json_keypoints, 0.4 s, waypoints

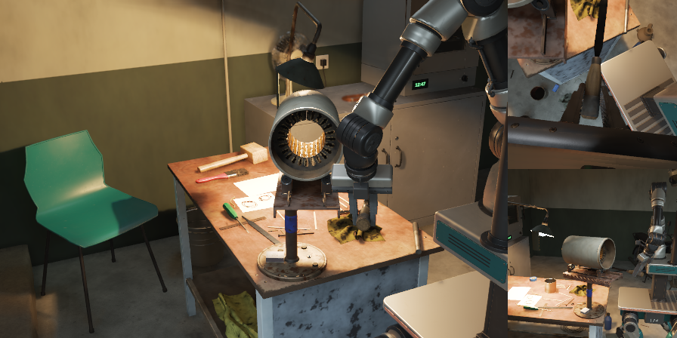R 171 302 263, 33 -28 -90, -58 -81 4, 29. Camera -844 960 868, 87 -33 -37, -37 -93 -4
{"arm": {"points": [131.4, 335.9, 371.5, 184.8, 322.1, 262.2, 156.3, 282.6, 264.2]}}

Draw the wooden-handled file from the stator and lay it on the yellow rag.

{"arm": {"points": [212.2, 249.4, 327.7, 255.9, 236.6, 216.1, 247.1, 218.2, 216.7]}}
